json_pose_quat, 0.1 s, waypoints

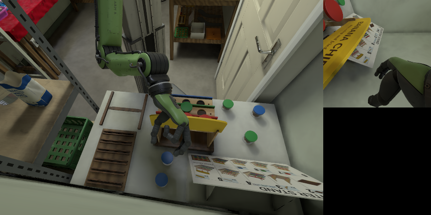R 582 -403 317, 33 -74 -59, 92 39 3, 56, tips 15 11 124, 24 81 125, 6 82 125, -10 40 66. Base. Camera 695 -480 741, -43 29 -85, 64 77 -6
{"arm": {"position": [0.582, -0.403, 0.317], "rotation": [0.387, 0.499, 0.738, -0.239], "gripper": 0.056, "thumb": [0.015, 0.011, 0.124], "index": [0.024, 0.081, 0.125], "middle": [0.006, 0.082, 0.125], "ring": [-0.010, 0.040, 0.066]}, "base": [0.000, 0.000, 0.000]}

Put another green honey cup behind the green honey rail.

{"arm": {"position": [0.582, -0.400, 0.318], "rotation": [0.388, 0.499, 0.736, -0.241]}, "base": [0.000, 0.000, 0.166]}
